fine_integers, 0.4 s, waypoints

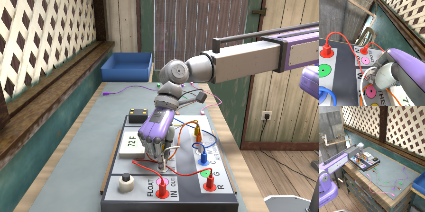R 715 358 72, -11 9 -99, 59 81 1, 0, tips 13 42 120, 16 62 122, 7 33 70, -8 28 64, -17 31 56. Base. Camera 738 908 467, -2 -92 -40, -100 2 0
71523,35784,7209,-9237,-28585,-804,0,1302,4177,12001,1643,6240,12231,701,3251,7017,-793,2846,6445,-1697,3107,5640,0,0,0

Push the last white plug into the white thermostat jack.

71766,35669,7245,-9290,-28547,-680,0,2360,5869,11293,1903,4135,11528,703,3246,7002,-823,2861,6337,-1653,3109,5716,-76,29,-1
